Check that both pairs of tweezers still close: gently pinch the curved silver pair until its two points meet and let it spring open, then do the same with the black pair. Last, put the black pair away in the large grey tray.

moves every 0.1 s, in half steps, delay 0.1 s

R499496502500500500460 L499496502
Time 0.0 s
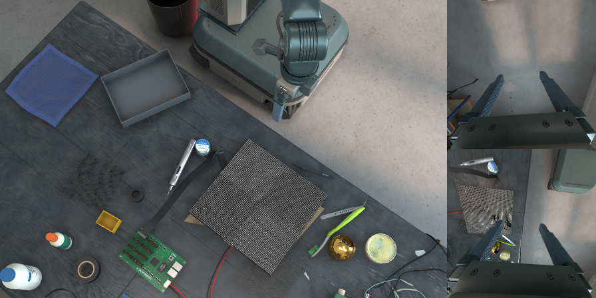C572 R532739351500600501561500579080e531676375 L726739434500600501561499579080e707676449

R508496496498514496460
R520496488495538488460
R528494482494554482500 L500496503
R528494479497558479460
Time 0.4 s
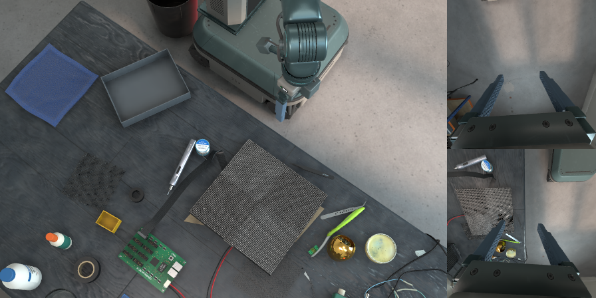C572 R535739349505600498574498567064e531676375 L726739433500600501561499579080e707676449

R528492479498558480460
R528490479500558479460
R528488479501558477471
R527488481504558477500
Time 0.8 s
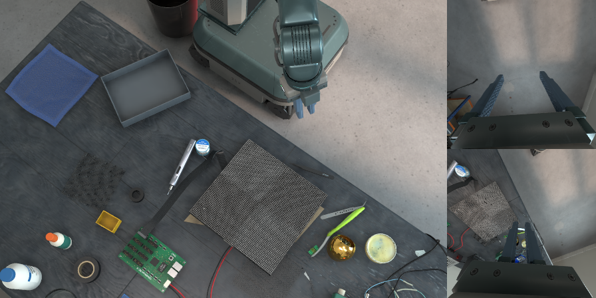C572 R541738344518598492594485530007e530676374 L726739434500600501561499579080e707676449

R527486481504556477500
R526484478505556475500
R526484478508556475500
R525482479511556475500
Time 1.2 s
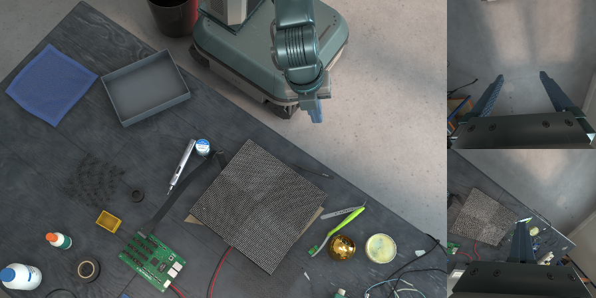C572 R547736338531594485593467484000e528676372 L726739434500600501561499579080e707676449

R524482478512554473500
R522480480512554473500
R522478480513554472500
R521478481514552470500
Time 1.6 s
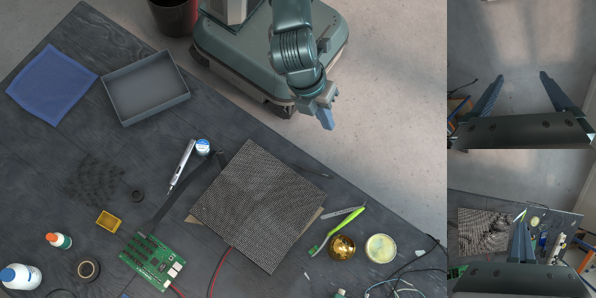C572 R552733334540590480575456451000e527676371 L726739434500600501561499579080e707676449

R518476479516552472500
R518476479517552470500
R518474479519550469500
R517474480519548469500
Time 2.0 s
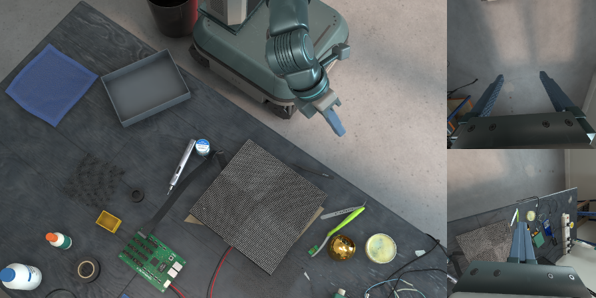C572 R556729329549583474541451423000e526676371 L726739434500600501561499579080e707676449

R515474479521548468500
R515472479523546467500
R512470479523546467500
R512470479523546467500
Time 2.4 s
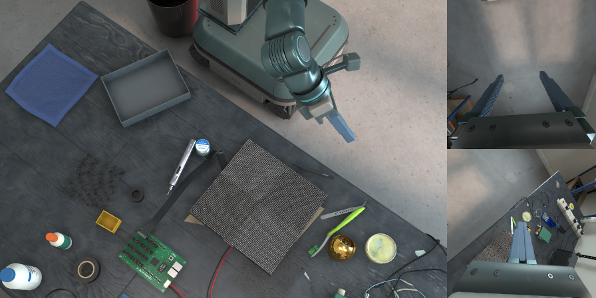C572 R560723323558574466495462408000e524676369 L726739434500600501561499579080e707676449

R511470481524544465500
R510468479525542464500
R507468480527542462500
R507468480528540463500
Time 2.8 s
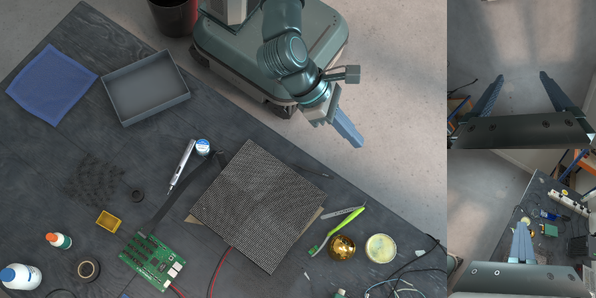C572 R562717319565565460458486410000e523676368 L726739434500600501561499579080e707676449

R504476485520530473500
R502486494509514486500
hold
hold
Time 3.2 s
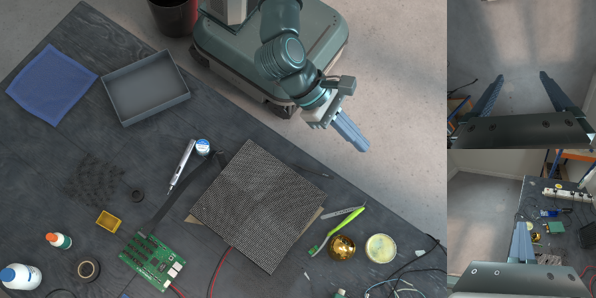C572 R563715316567560457446500416000e522676368 L726739434500600501561499579080e707676449

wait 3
R499496504
hold
hold
R497496503
hold
L499498502
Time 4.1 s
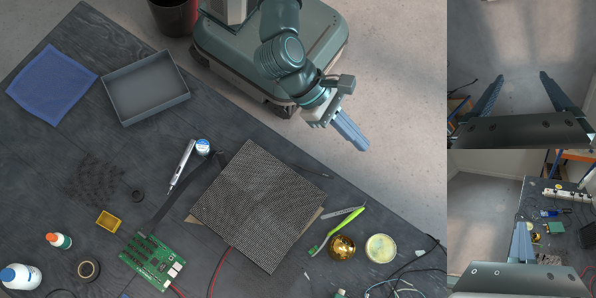C572 R563714317567560457446500416000e522676369 L726739434500600501561499579080e707676449

R500502503 L499502502
R500508503e501512498 L499508502e500512500
R500516503e500520500 L500518503e500520500
R499524502e500528500 L500526503e500528500
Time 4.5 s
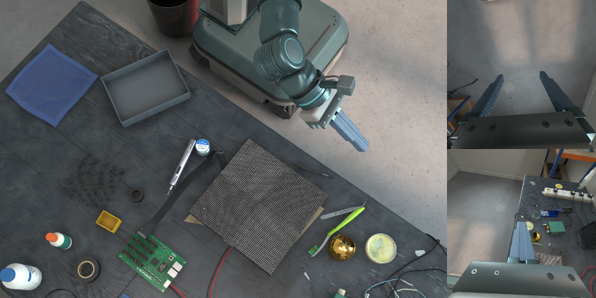C572 R563716317567560457446500416000e522678369 L726741433500600501561499579080e707678449

R499534502e500536500 L499534504e499536502
R499542502e501542498 L497542503e499542502
R499548504e501544498 L499548502e500544500
R499554504e504546498 L499556502e500546500
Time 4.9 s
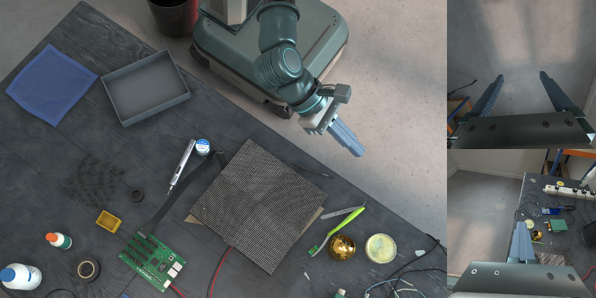C572 R563724317567561457446500416000e522685368 L726749434500600501561499579080e707685449

R499554502e503546497 L499556502e500546500
R499548502e501546498 L499554502e500546500
R499548502e501544498 L500556503e500544500
R499548504e500546500 L500554503e500546500
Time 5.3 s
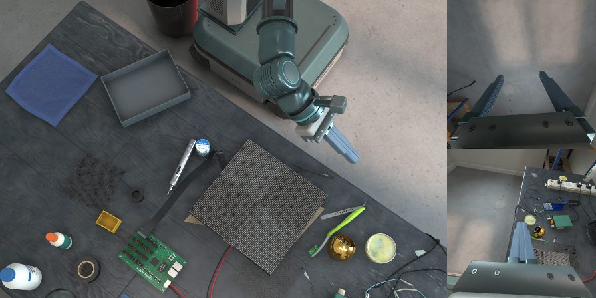C572 R563735317566562457446500416000e523695368 L726759434500600501561499579080e707695449

R500546503e500546500 L500554503e500546500
R499550502e501544498 L499556502e500544500
R499550502e501544498 L499556502e500544500
R499550502e501544498 L499556502e500544500
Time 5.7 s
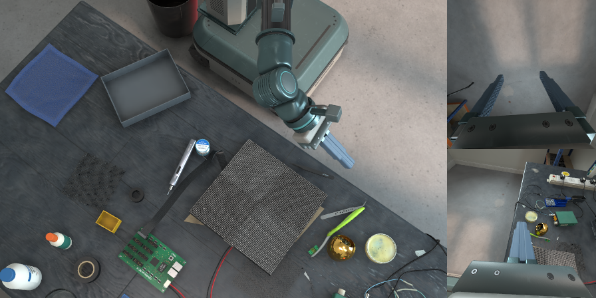C572 R563745317566562457446500416000e523705368 L726769434500600501561499579080e707705449

R500548503e501546498 L499558502e500546500
R500546503e500546500 L499554502e500546500
R499546502e500546500 L500554503e500546500
R499546502e498544499 L500554503e500544500
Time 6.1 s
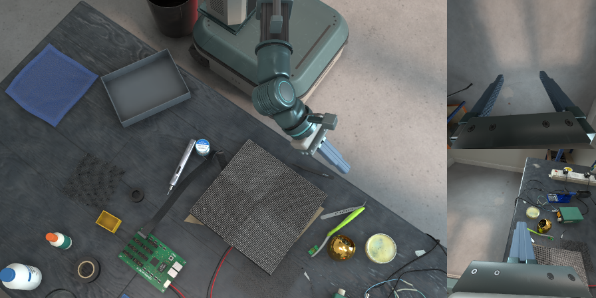C572 R563756317566562457446500416000e523717368 L726780434500600501561499579080e707717449

R499550502e501544498 L500556503e500544500
R500550503e501544498 L499556502e500544500
R500548503e500546500 L499556502e500546500
R499548502e500544500 L499556502e500544500
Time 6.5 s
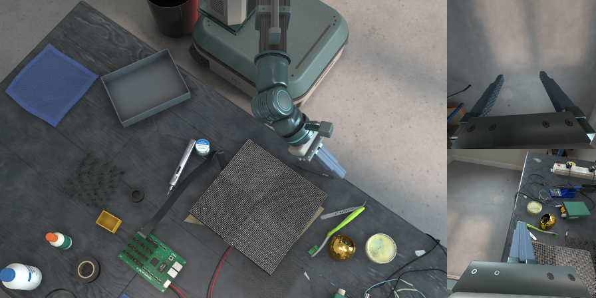C572 R563765317566562458446500416000e523725368 L726789434500600501561499579080e707725449

R499548502e500546500 L499556502e500546500
R499548502e500546500 L499556502e500546500
R499546502e500546500 L500554503e500546500
R499548502e500544500 L500556503e500544500
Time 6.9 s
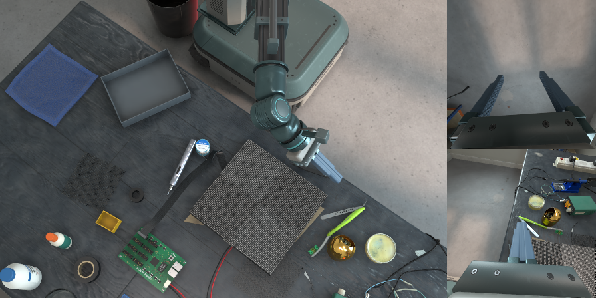C572 R563775317566562457446500416000e523735368 L726799434500600501561499579080e707735449

R500548503e500546500 L500556503e500546500
R500548503e500546500 L500554500e500546500
R499542502e499544502 L500550500e500544500
R499536502e496544502 L499542502e500544500
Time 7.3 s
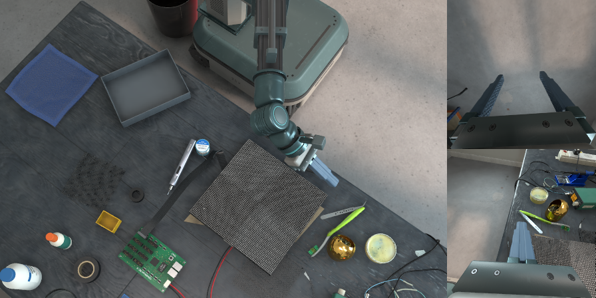C572 R563785317566562457446500416000e523745368 L726809434500600501561499579080e707745449

R499526502e497534503 L499532502e500534500
R500514503e499520502 L499518502e500520500
R500504503e500508500 Le500508500
hold
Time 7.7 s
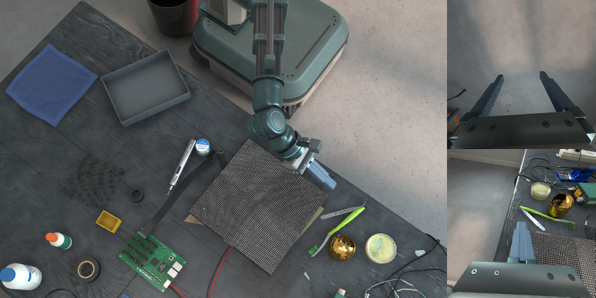C572 R563791317567560457446500416000e522753369 L726815434500600501561499579080e707753449

hold
R509498476
R520502451502500501500
R525510440503500505500
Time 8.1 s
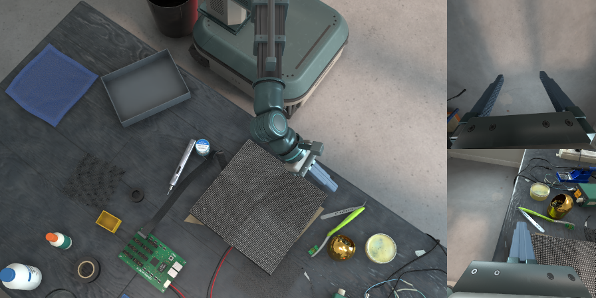C572 R564791313567561457446500416000e523752367 L726815434500600501561499579080e707752449

R523518444507500511500 L500498503
R518526457508500515500
R512532473511500517500
R507530488511500517500
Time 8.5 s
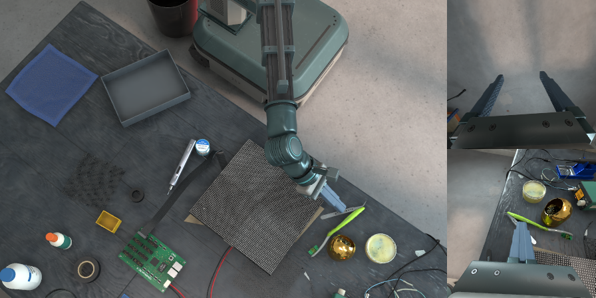C572 R569796303561569461446500416000e529752353 L726815434500600501561499579080e707752449

R503524497510500516500
R499518502508500512500
R499510502505500509500
R499504502
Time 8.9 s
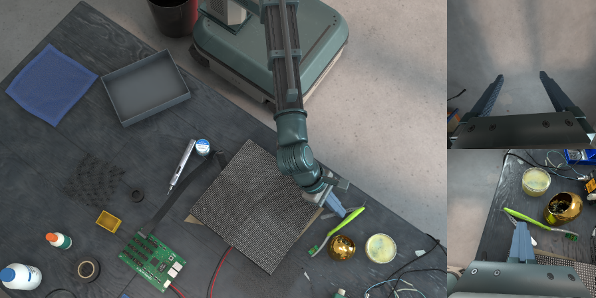C572 R569801301553577466446500416000e535752347 L726815434500600501561499579080e707752449

hold
hold
R499482502493500489500
R497460503485500477500
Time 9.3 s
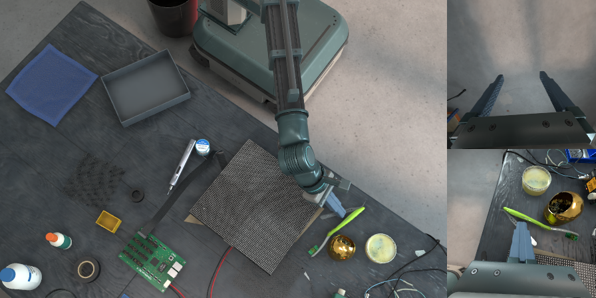C572 R569800301555576465446500416000e534753348 L726815434500600501561499579080e707753449

R491442511480498470500
R480438520482494469500 L499496502
R458450541487484476500
R441468560492476485500
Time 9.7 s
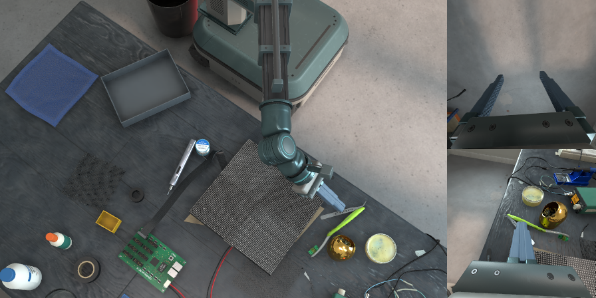C572 R566791304569560459449500414000e526753354 L726815434500600501561499579080e707753449

R440496565498476499500
R451518555504480511500
R472518534505488509500
R488506514
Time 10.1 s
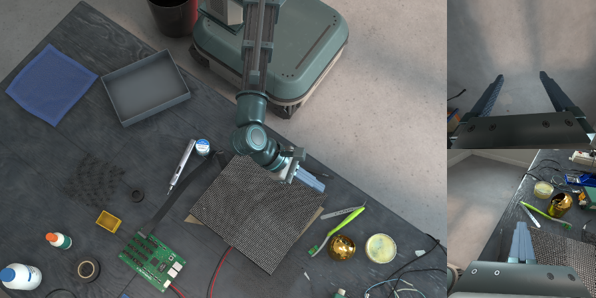C572 R555791316573561470463500407000e513752359 L726815434500600501561499579080e707752449

hold
hold
R499500526499498502500
R500504550500496503500
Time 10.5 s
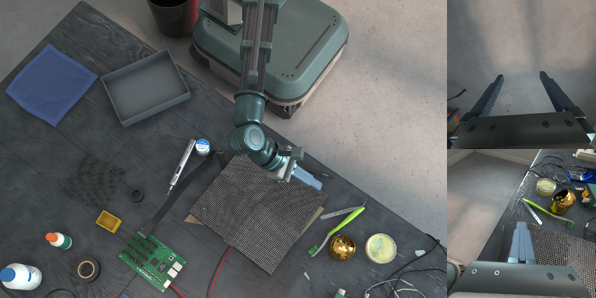C572 R555792317573562471463500407000e512752359 L726815434500600501561499579080e707752449

R502510559502498507500
R502520551505498512500
R502526535507498516500
R502528520506498518500
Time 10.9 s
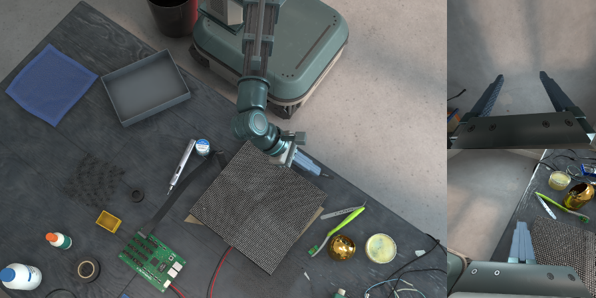C572 R555796328568569475466500406000e515752369 L726815434500600501561499579080e707752449

R501526508506498518500
R499520504504500514500
R499512502502500510500
R499508502502500507500
